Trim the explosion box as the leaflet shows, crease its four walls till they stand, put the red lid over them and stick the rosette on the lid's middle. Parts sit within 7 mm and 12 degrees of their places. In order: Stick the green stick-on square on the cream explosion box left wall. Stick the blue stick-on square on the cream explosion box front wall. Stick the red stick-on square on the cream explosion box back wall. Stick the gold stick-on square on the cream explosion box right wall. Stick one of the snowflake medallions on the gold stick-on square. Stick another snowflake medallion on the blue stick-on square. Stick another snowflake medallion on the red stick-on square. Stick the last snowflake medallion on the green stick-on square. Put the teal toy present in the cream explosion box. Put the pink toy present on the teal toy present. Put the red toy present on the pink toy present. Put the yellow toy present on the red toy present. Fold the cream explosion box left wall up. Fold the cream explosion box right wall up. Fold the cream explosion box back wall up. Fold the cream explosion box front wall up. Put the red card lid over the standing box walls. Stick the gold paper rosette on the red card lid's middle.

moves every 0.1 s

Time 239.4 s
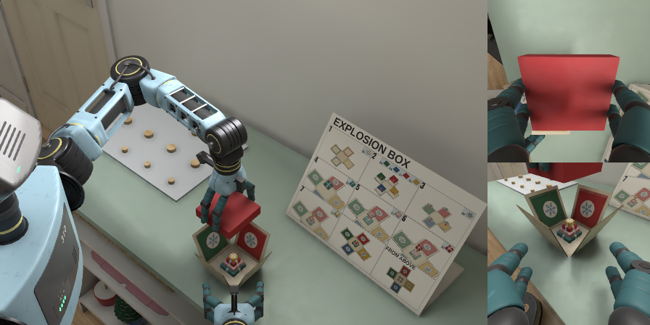C543 R492765427497542591600500503104t519440631i519560631m481560631r481440631e450736314 L490743471500600501569499573104t519560632i519439632m481439632r481560632e434689524

hold
hold
hold
hold
hold
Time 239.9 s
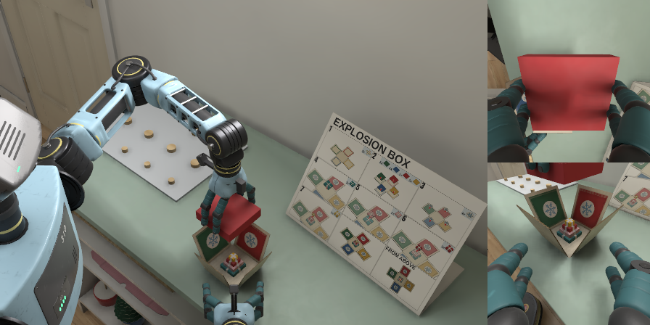C543 R492765427498542591600500503104t519440631i519560631m481560631r481440631e450736314 L490743470500600500569500573104t519560632i519439632m481439632r481560632e434689523

R499499499
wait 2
R499499508 L499501500496500499500
R499499516 L499502502492500499500
R499498522 L498505504487500498500
R499498521 L497506506484500498500
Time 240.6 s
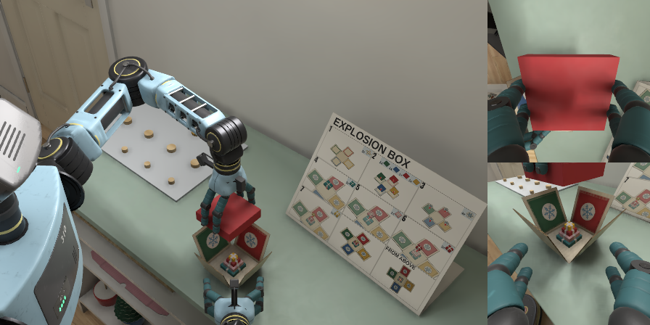C543 R492765431497542591600500503104t519440631i519560631m481560631r481440631e452736318 L489744471501600492569505573104t519560632i519439632m481439632r481560632e431690525

R499499514 L497507506483500497500
L497507505484500497500
L498511503489500498500
R499499499 L499514500494500499500
